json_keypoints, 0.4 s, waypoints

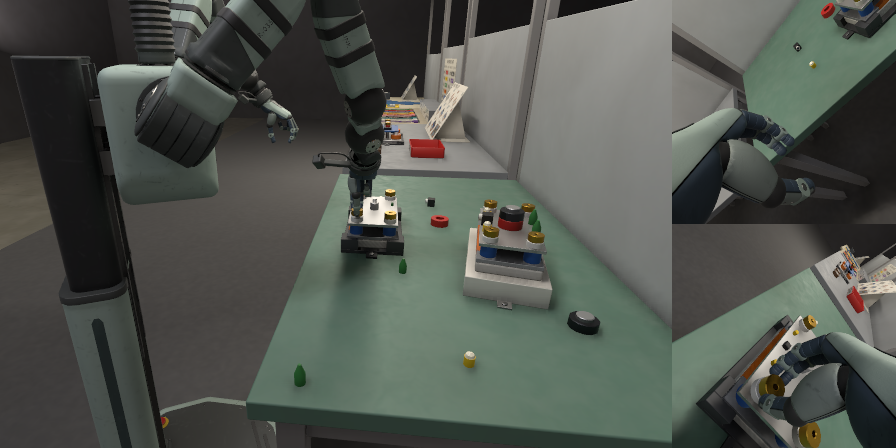R 411 -85 945, 0 0 -100, 44 90 0, 19, tips 12 23 104, 20 54 105, 5 55 105, -8 36 46. L 374 389 1016, 0 0 -100, -94 34 0, 37, tips 12 -15 105, 20 -64 105, 5 -64 105, -8 -34 55. Base. Camera 53 -863 1248, 34 86 -37, 93 -37 1
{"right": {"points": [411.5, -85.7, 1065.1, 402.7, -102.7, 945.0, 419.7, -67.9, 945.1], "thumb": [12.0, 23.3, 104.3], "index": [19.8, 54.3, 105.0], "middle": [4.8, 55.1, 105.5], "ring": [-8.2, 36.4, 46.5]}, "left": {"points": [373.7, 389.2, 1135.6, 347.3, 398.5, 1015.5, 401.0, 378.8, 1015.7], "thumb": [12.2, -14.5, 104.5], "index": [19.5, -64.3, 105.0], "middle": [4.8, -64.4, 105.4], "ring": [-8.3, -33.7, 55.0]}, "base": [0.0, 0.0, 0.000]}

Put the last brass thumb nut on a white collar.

{"right": {"points": [410.3, -82.8, 1065.1, 398.8, -87.1, 945.1, 421.3, -78.4, 945.1], "thumb": [14.0, 41.3, 98.3], "index": [18.2, 46.2, 102.7], "middle": [4.7, 46.2, 102.0], "ring": [-8.2, 36.0, 46.9]}, "left": {"points": [374.0, 388.7, 1135.6, 347.0, 398.7, 1015.6, 401.3, 378.6, 1015.6], "thumb": [12.3, -14.2, 104.6], "index": [20.5, -64.8, 105.9], "ring": [-8.3, -33.7, 54.4]}, "base": [0.0, -0.1, 0.000]}
